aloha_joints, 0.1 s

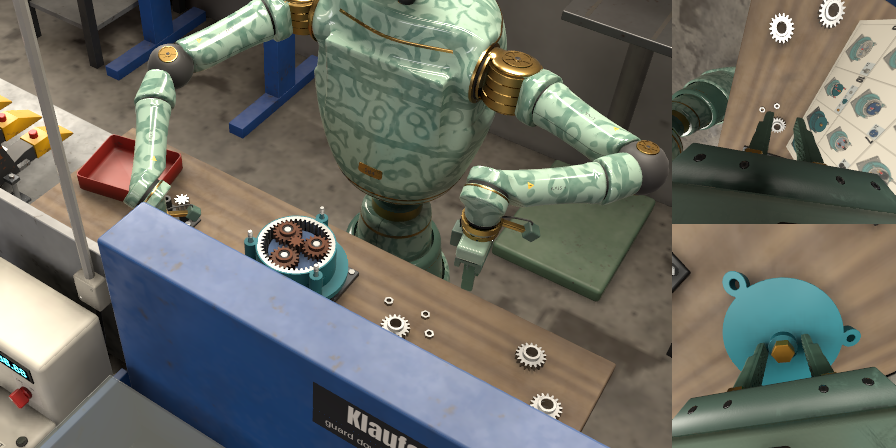R joints 85 31 -104 65 -114 82 -145, 567 -250 29, 0 0 -100, 39 92 0, 48. L joints 102 74 -91 120 132 -114 3, 387 349 216, 0 0 -100, 99 16 0, 29. Torso joints 375. Base. Camera 1424 693 1404, -60 -37 -71, -54 84 3
[1.773, 1.294, -1.596, 2.089, 2.297, -1.996, 0.047, 0.26, 1.489, 0.548, -1.812, 1.140, -1.982, 1.429, -2.539, 0.44, 0.375, 0.000, 0.000, 0.000]

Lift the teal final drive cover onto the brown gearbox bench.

[1.774, 1.295, -1.595, 2.089, 2.298, -1.996, 0.047, 0.26, 1.543, 0.574, -1.816, 1.202, -1.983, 1.476, -2.515, 0.44, 0.375, 0.000, 0.000, 0.000]
